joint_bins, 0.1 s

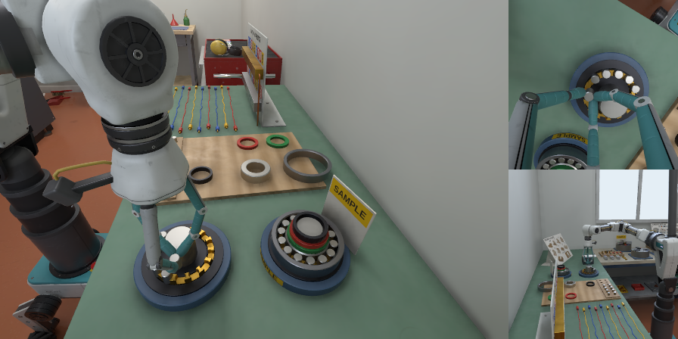R joints 120 64 -111 111 100 -88 -48, 554 -358 942, -1 0 -100, -4 100 0, 10, tips 0 -20 200, 6 4 200, -6 3 200. Torso joints 285. Base. Camera 657 -576 1270, 5 80 -60, 100 -4 3

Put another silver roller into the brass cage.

126 128 128 128 127 129 128 0 128 128 128 128 128 128 128 128 128 128 128 128 128
